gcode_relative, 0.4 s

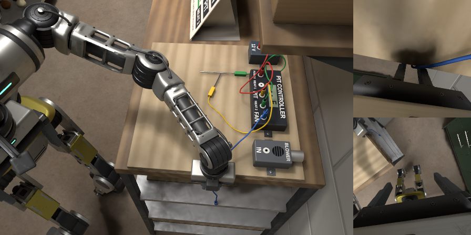R 324 -106 1194, 0 0 -100, 0 -100 0, 110. L 580 133 835, 0 0 -100, 93 36 0, 28. Base. Camera 667 -175 1667, -28 48 -83, 89 45 -4

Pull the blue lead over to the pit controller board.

T2 G91 G1 X0.1 Y-0.2 Z-6.1 A0.2 B-0.4 C0.0 S25.3
